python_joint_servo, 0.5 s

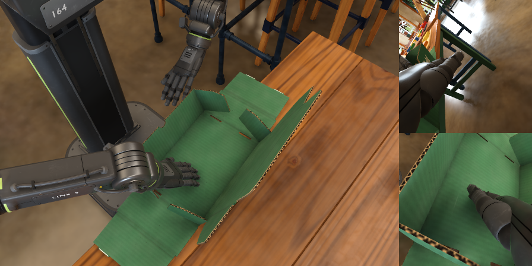R joints 57 47 -84 105 70 -58 -22, 429 -134 796, -4 -27 -96, 19 94 -27, 26, tips 46 87 62, 23 122 80, 4 129 86, -15 121 82, -33 103 71. L joints 33 68 -86 133 41 -25 -16, 272 118 792, 18 -11 -98, -9 99 -13, 25, tips 46 -87 63, 22 -121 81, 3 -129 86, -15 -121 82, -34 -105 70. Torso joints 729. Base. Camera 702 -281 1532, -36 37 -86, 74 67 -2
right.servo_j([0.989, 0.814, -1.466, 1.832, 1.228, -1.013, -0.384])
right.gripper.move(0.026)
right.move_thumb(0.046, 0.087, 0.062)
right.move_index(0.023, 0.122, 0.080)
right.move_middle(0.004, 0.129, 0.086)
right.move_ring(-0.015, 0.121, 0.082)
right.move_little(-0.033, 0.103, 0.071)
left.servo_j([0.585, 1.193, -1.509, 2.318, 0.721, -0.439, -0.275])
left.gripper.move(0.025)
left.move_thumb(0.046, -0.087, 0.063)
left.move_index(0.022, -0.121, 0.081)
left.move_middle(0.003, -0.129, 0.086)
left.move_ring(-0.015, -0.121, 0.082)
left.move_little(-0.034, -0.105, 0.070)
torso.move(0.729)
base.move(0.000, 0.000, 0.000)

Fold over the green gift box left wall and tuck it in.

right.servo_j([0.998, 0.788, -1.485, 1.807, 1.212, -1.060, -0.365])
right.gripper.move(0.010)
right.move_index(0.022, 0.122, 0.080)
right.move_middle(0.005, 0.108, 0.102)
right.move_ring(-0.014, 0.121, 0.082)
left.servo_j([0.696, 1.173, -1.506, 2.312, 0.870, -0.483, -0.328])
left.move_thumb(0.047, -0.087, 0.062)
left.move_index(0.023, -0.121, 0.081)
left.move_middle(0.003, -0.129, 0.085)
left.move_little(-0.033, -0.104, 0.071)
